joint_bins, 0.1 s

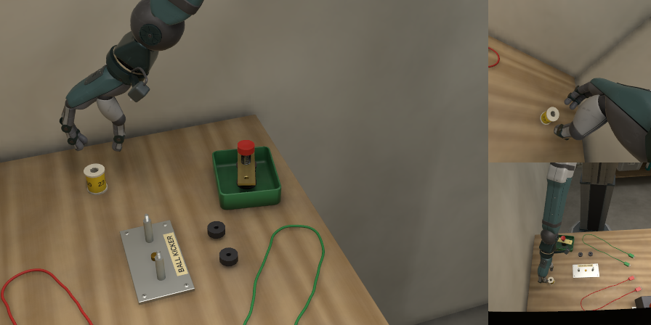R joints 17 82 63 -1 0, 723 -188 951, 0 0 -100, 96 -30 -1, 45, tips 15 17 125, 24 77 125, 7 77 126. Torso joints 936. Base. Camera 595 694 1567, -10 -79 -61, -99 12 -1

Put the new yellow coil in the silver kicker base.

128 128 127 129 128 120 128 128 128 128 128 128 128 128 128 128 128 128 128
